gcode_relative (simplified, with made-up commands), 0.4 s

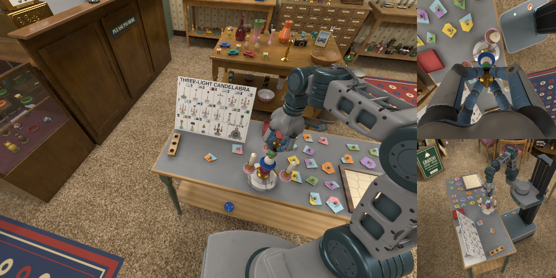R 463 -20 268, -1 0 -100, -37 93 0, 23, tips 0 -21 158, 21 0 158, 0 21 159, -21 0 158. Base. Head 8 50. Camera 16 174 788, 64 9 -77, 14 -99 0

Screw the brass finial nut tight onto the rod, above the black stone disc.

G91 G1 X0.0 Y0.0 Z0.0 A0.1 B-0.4 C-10.9 S6.0
M100 (thumb) 0.0 14.2 -9.0
M100 (index) -21.5 0.0 -15.9
M100 (middle) 0.0 -22.2 -16.1
M100 (ring) 21.1 0.0 -15.8
